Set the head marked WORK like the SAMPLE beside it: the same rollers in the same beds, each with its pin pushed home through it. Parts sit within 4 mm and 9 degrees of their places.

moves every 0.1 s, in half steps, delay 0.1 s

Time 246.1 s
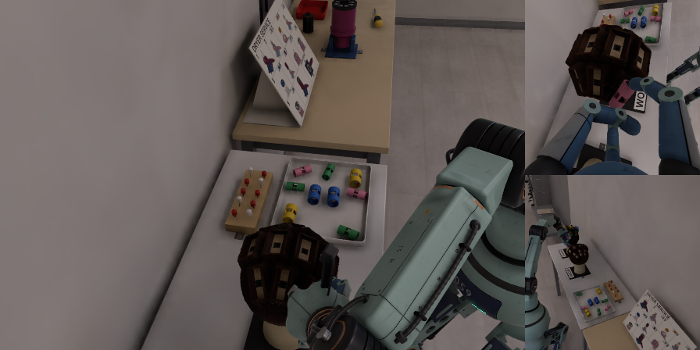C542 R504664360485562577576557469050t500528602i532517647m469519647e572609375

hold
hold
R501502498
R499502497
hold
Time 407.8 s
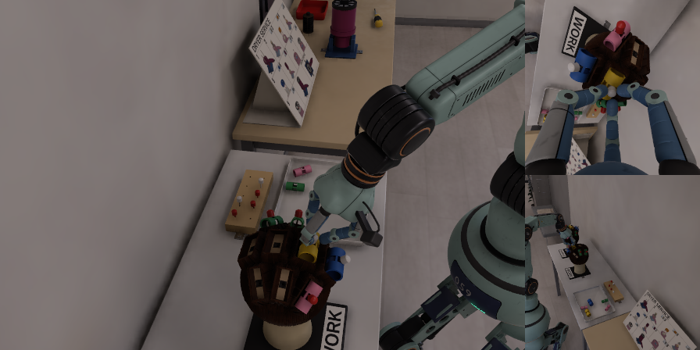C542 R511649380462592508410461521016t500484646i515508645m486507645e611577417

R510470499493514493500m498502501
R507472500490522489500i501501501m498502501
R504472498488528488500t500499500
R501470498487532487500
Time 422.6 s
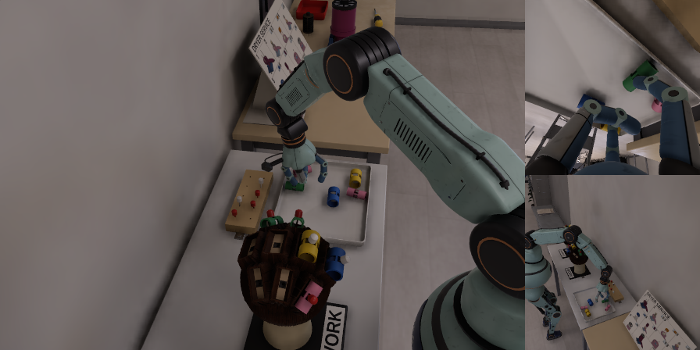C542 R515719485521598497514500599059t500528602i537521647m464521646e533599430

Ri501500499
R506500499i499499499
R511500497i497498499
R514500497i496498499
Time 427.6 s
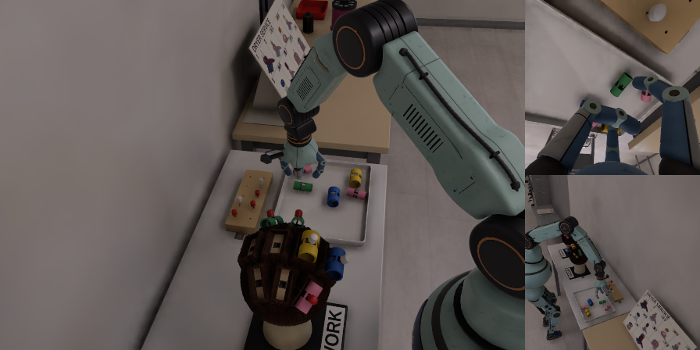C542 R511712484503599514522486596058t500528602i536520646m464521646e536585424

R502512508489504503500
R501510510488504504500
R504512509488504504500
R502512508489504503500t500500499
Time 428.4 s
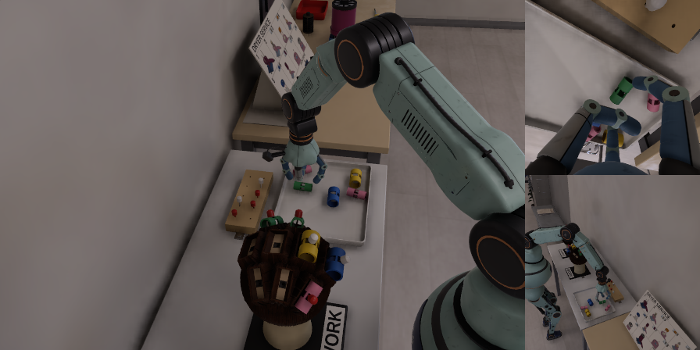C542 R512719487500600500528500596058t500528601i536520646m464521646e538594431

R500516500
R500510500
Rt500500499
hold
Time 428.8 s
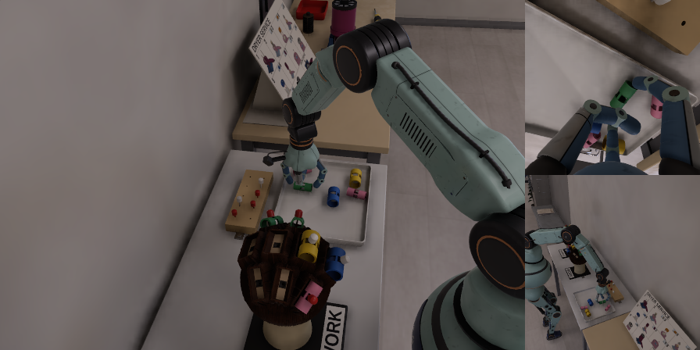C542 R512722487500600500528500596058t500528602i536520646m464521646e537596431

hold
Rt500500501i496499500m503498500
Rt500500501
Ri497498500m503498500
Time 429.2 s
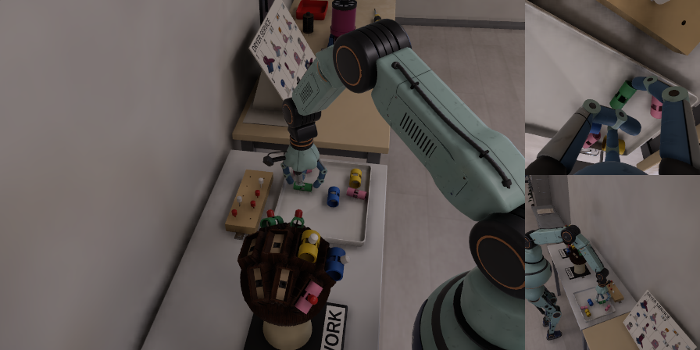C542 R512722487500600500528500596055t500528602i534520646m466520646e537596431

Ri497498500m503498500
Rt500500499
hold
Rm503499500
Rt500500501i498499501
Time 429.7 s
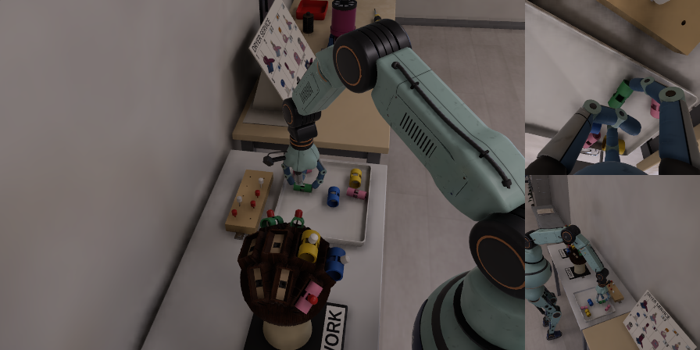C542 R512722487500600500528500596051t500529602i532518647m468518647e537596431

Ri497499501m503500501
Rm503500500
Ri496500499m504500500
Rt500500499i497501499
Ri504502500m496502500
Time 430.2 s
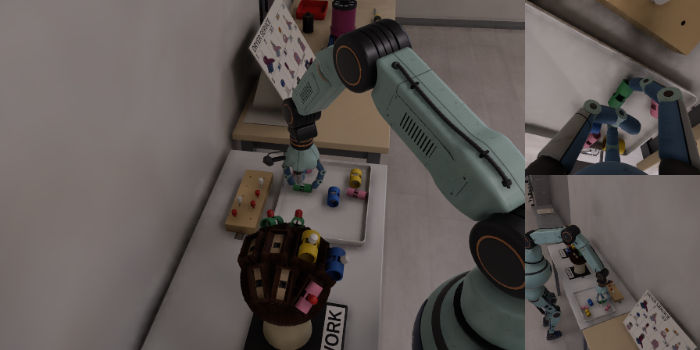C542 R512722487500600500528500596051t500529602i531518647m469518647e537596431

Ri505502501
Ri506502501
Rt500500501i503501500m498501500
Ri500501499
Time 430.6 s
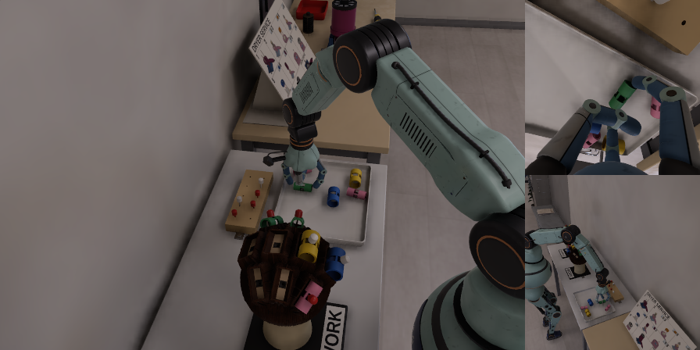C542 R512722487500600500528500596058t500529602i537520648m465520647e537596431

hold
Rt500500499m500500499
hold
hold
Rt500500501
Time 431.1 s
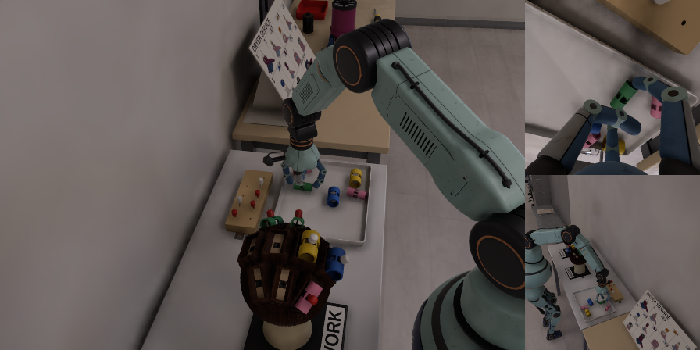C542 R512722487500600500528500596057t500529602i536521647m465520646e537596431

Rt500500501
hold
hold
R498502499t500500499
hold
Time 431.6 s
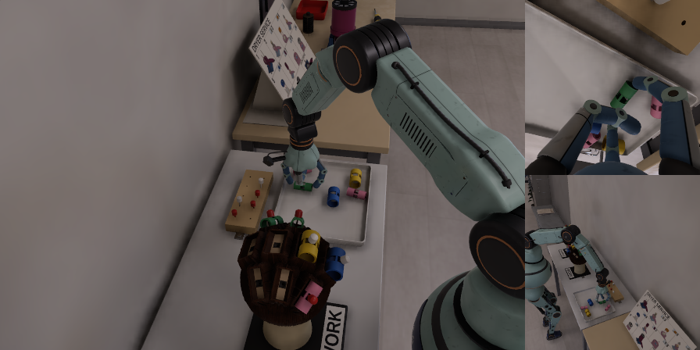C542 R512722487500600500528500596058t500529602i536521647m465520646e537596431

hold
Rt500500501
hold
hold
Ri495497499m503498500
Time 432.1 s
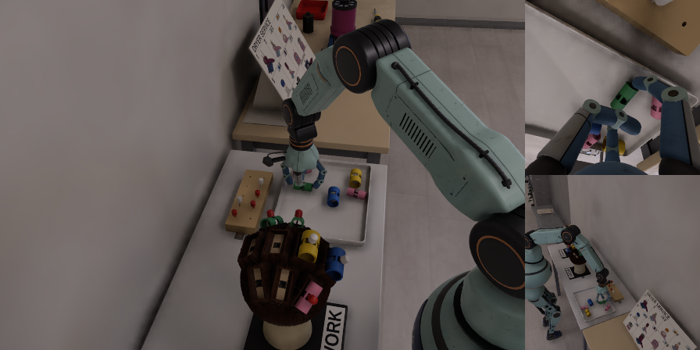C542 R512722487500600500528500596058t500529603i536521647m465520646e537596431

Rt500500499
Rm503498500
Rm503499500
hold
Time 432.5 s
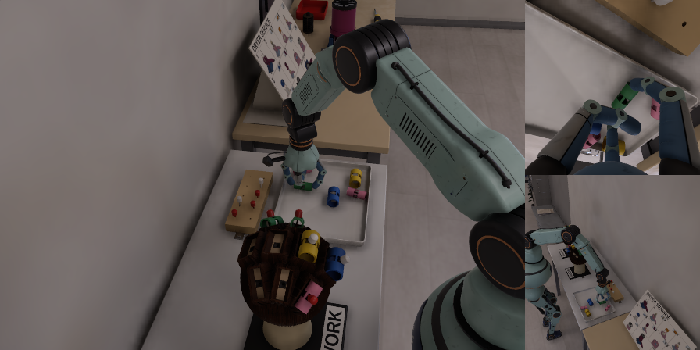C542 R512722487500600500528500596052t500529602i532518646m467518646e537596431

Rm503499500
Rt500500501i497499501m504499501
Ri497500501
Rt500500499
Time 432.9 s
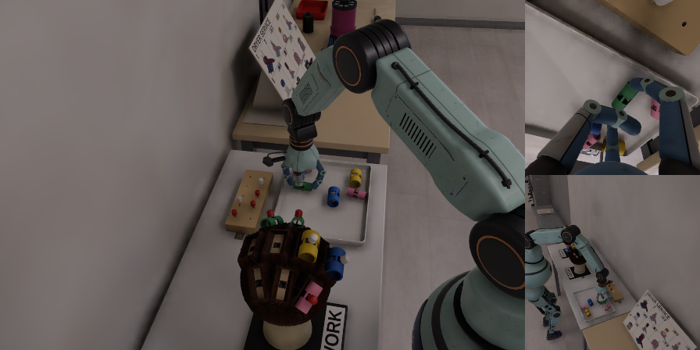C542 R512722487500600500528500596051t500529603i532518647m469518648e537596431

Ri496500499m503500499
Rm501502499
Rt500500501i497501499m500503499
R501500498
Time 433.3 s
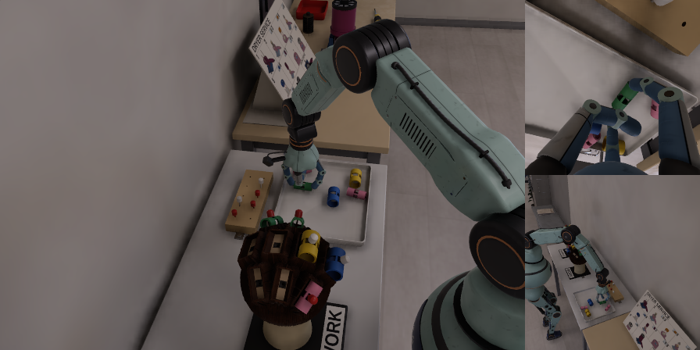C542 R512722487500600500528500596052t500529601i531518647m468519647e537596431

R501490498
R500476500500498500500i500499499m502497499
R500460500502496501500t500500499i501498499m504494499
R500444496503494502500i501497499m504494499
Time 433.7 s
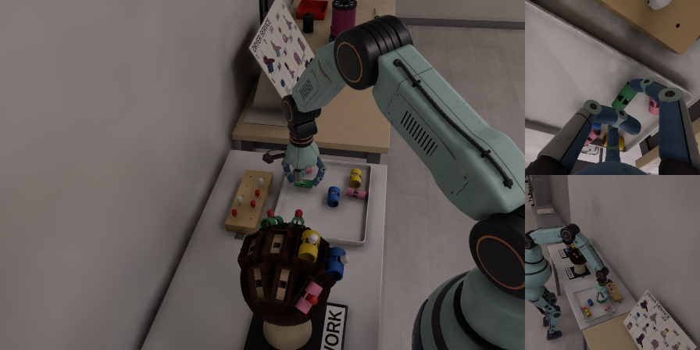C542 R512717487500600501527499596052t500529602i532518646m468518647e538592430

R499426486506488501500
R500416474509482501500t500500501i498499500m503499499
R497412463512476500500i497501501m503502500
R494410452514474499500
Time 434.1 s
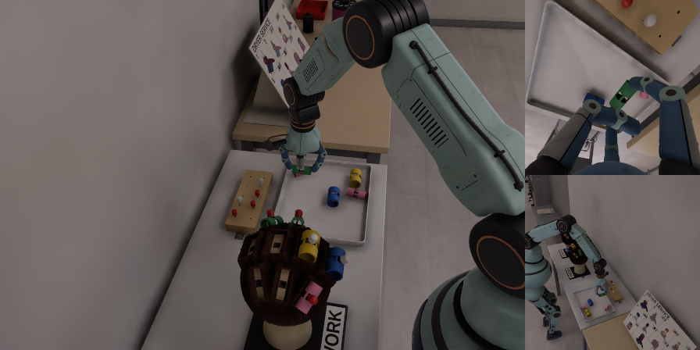C542 R511699482498600508514492599050t500529602i533517647m470515646e540576420

R494414442514474499500
R495420436514472499500
R494422430515470498500
R495428429517472496500
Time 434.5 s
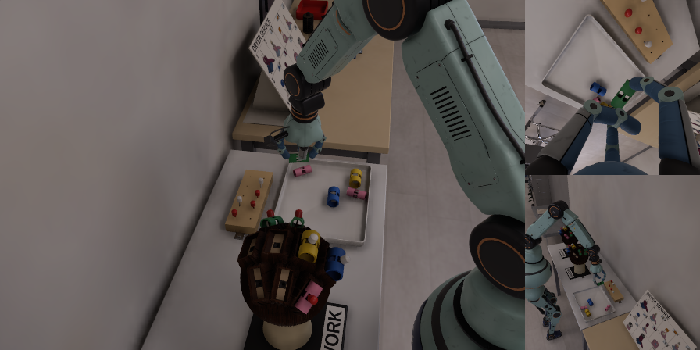C542 R510681468495598520493480598049t500529602i531518647m471517646e544557403

R493432423518470494500i500500499m498501500
R493440423518472494500
R496466453509482496500
R498490487
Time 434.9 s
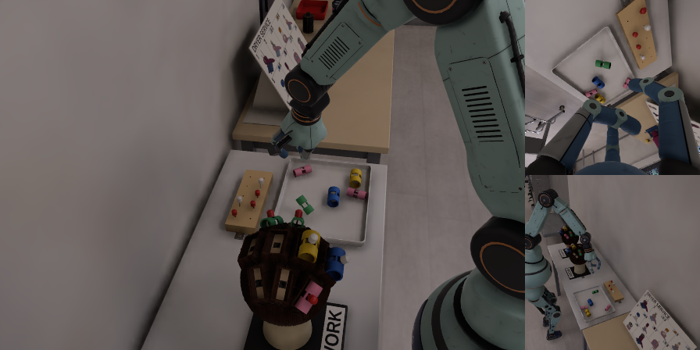C542 R509668454493595530473469591050t500529603i531517646m470518646e550547386

R499502502t500500499
hold
hold
Rt500500501
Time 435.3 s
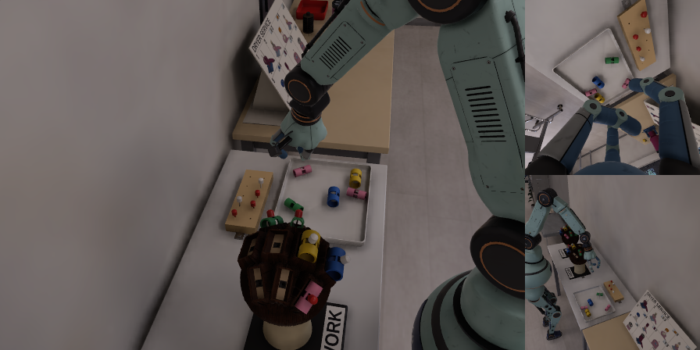C542 R508668454494595530473470591050t500529602i531518646m469518646e550547386

R500500500
hold
Ri504503500m496502500
Rt500500499
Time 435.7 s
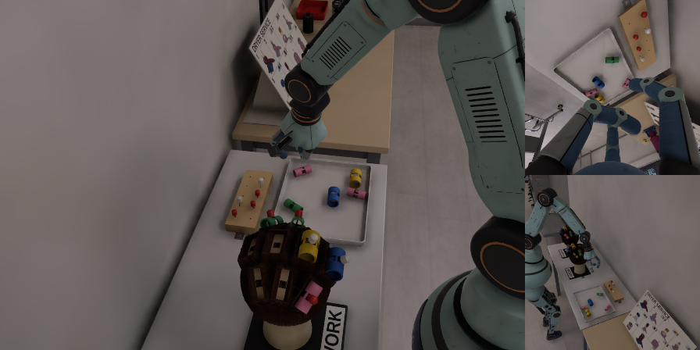C542 R508668454494595530473470592051t500529603i532518646m469518647e550547386

Ri504503500m496502500
Rm497501500
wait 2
Rt500500501
hold
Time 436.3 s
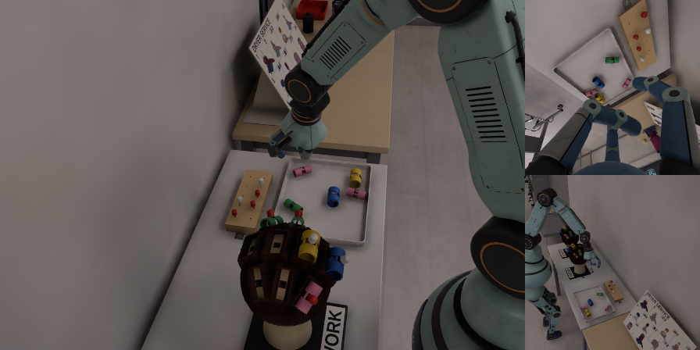C542 R508668454494595530473470592058t500529602i535521646m464520646e550547386

Rt500500499
Rt500499499
hold
Rt500500501
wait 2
R501504503499502502500
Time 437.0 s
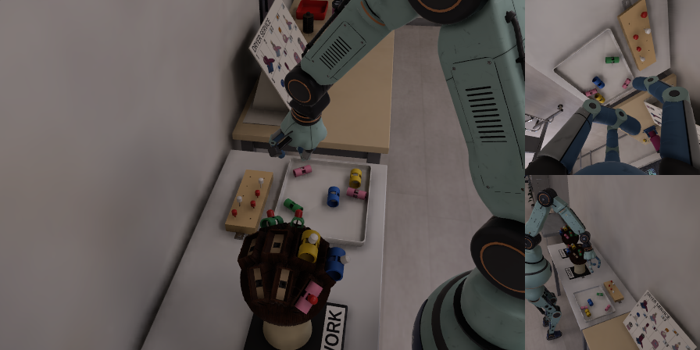C542 R508668454494595530473470592057t500528602i535521646m464520646e550547386

R501510506498504503500t500500499
R499516509494508506500
R499520513491514506500
R500528519488518509500t500500501
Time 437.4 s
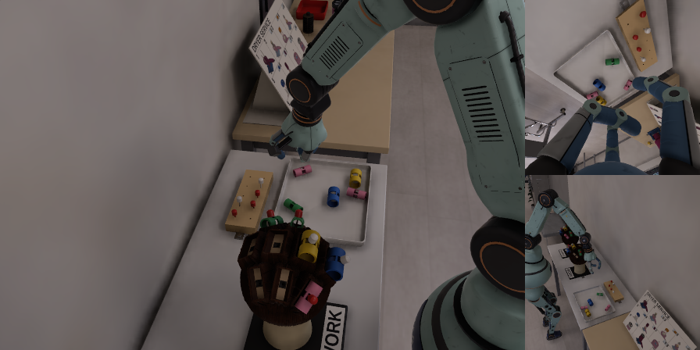C542 R508672456492596525482474595057t500529602i535521646m464520646e549549389

R499532521484522511500
R501534522483526513500
R501532522481526512500
R501532522481528512500t500500499
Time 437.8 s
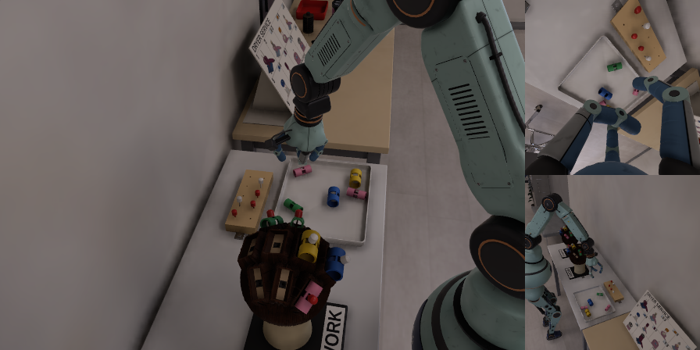C542 R508679460488598515500485599057t500528603i535521646m464520646e547554398

R500532523482528510500
R501532522480526509500
R502530520479528508500t500500501
R501530522479528508500
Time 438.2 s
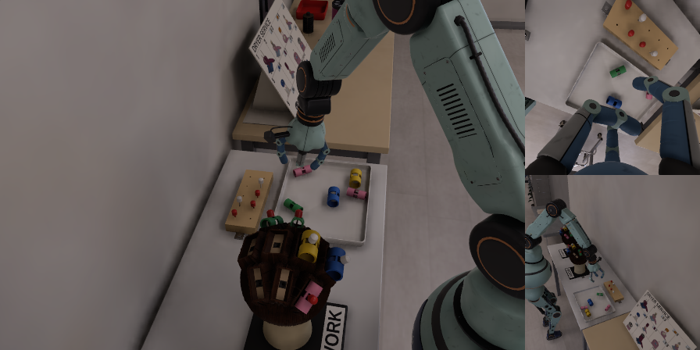C542 R508686464483599503522501598058t500529602i535521646m464520646e546561408

R501530522480528506500
R499532521478528505500
R500532519478526505500t500500499
R501532522479526504500
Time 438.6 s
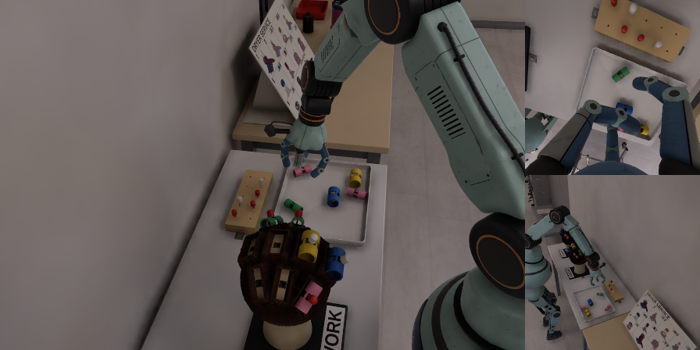C542 R508694469478597490544519588058t500529602i535521646m464520646e545569418

R501532522479528504500
R499534521477526502500
R500536519478524501500
R499536516481522500500
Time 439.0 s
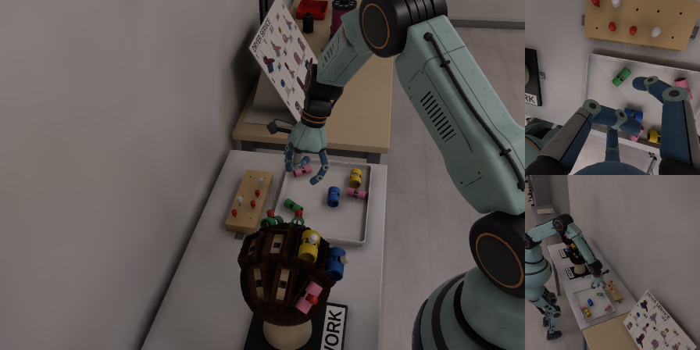C542 R508700473474594479558532575058t500529602i535521646m464520646e546580427

R497534512484520499500
R496532507488514500500
R494530499493508500500
R493524496496504500500
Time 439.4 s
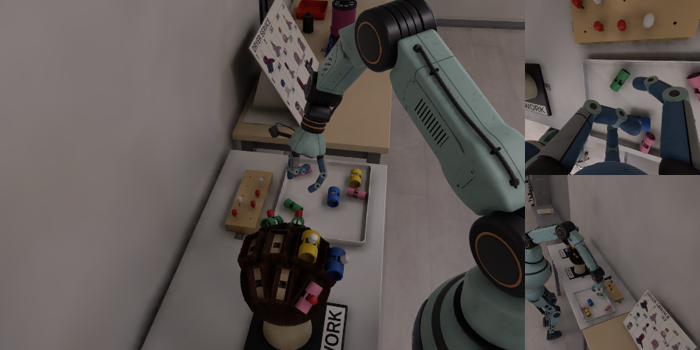C542 R507707474472592473566539565058t500529602i535521646m464520646e545588432

R495518497
R497510498
hold
hold
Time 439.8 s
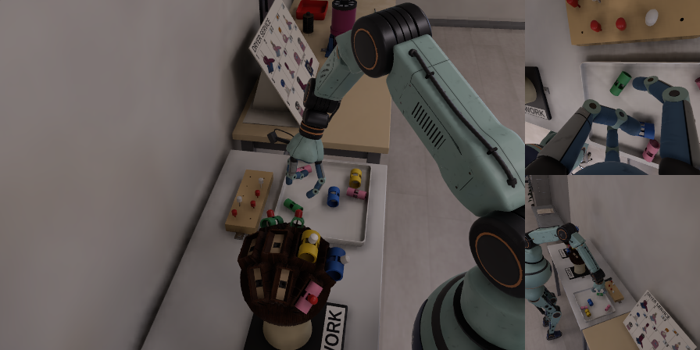C542 R506710473472592473566539564057t500528602i535521646m464520646e545590432

hold
hold
R498512496
R495522492
R494530491
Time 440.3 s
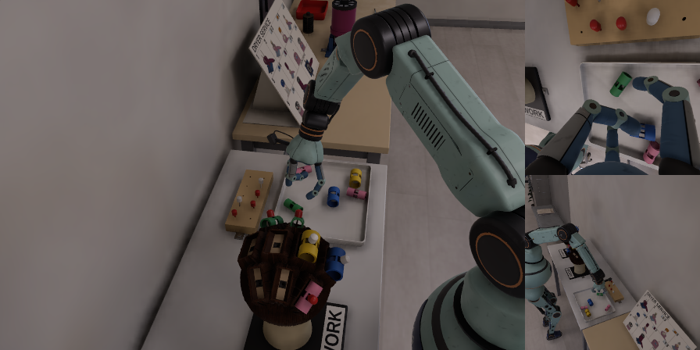C542 R506713472472592473566539564058t500529602i535521646m464520646e544591433

R491534492
R491532492
R493526493
R494518494
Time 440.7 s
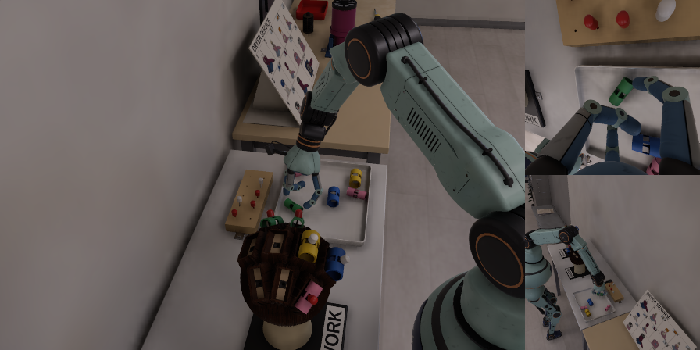C542 R504720471472592473566539564058t500529602i535521646m464520646e542595434

R498510496
R498504499
hold
R500500500
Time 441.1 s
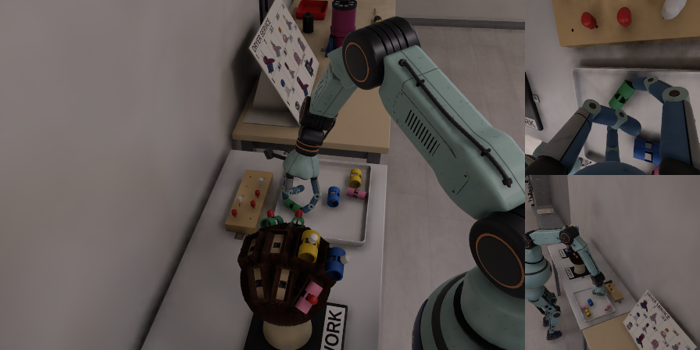C542 R503720470472592473566539564058t500529602i535521646m464520646e541596434

hold
Ri497498500m504498500
hold
hold
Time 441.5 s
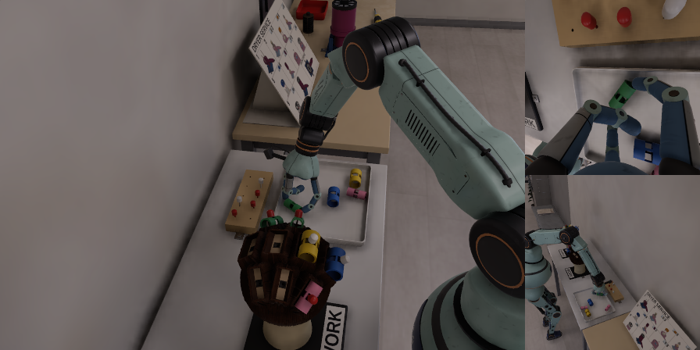C542 R504720470472592473566539564054t500529602i533519646m467519647e542596434

Rt500500501i497498500m502499500
hold
Rm502499500
Ri497499501m503499500
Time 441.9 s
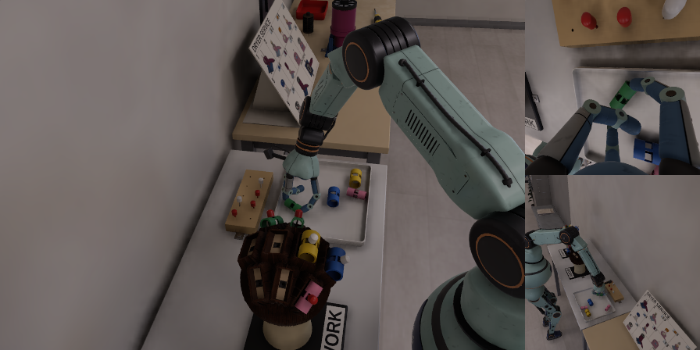C542 R504720470472592473566539564052t500529603i532518646m468518647e542596434

Rt500500499m504499500
Rm504499500
Ri497499499
Rm505499499
Rt500500501i498500499m504500499
